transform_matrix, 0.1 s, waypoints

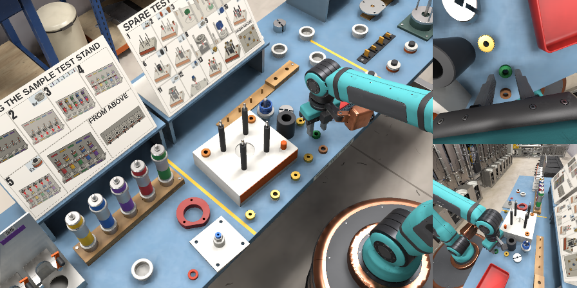R 403 -124 37, 0 0 -100, -56 -83 0, 38. Camera 134 782 1216, 35 -49 -80, -86 -50 -7
matrix: 0.829 -0.559 0.000 0.403 -0.559 -0.829 -0.001 -0.124 0.001 0.001 -1.000 0.037; gripper: 0.038

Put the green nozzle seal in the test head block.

matrix: 0.829 -0.559 0.001 0.404 -0.559 -0.829 -0.001 -0.126 0.002 0.000 -1.000 0.019
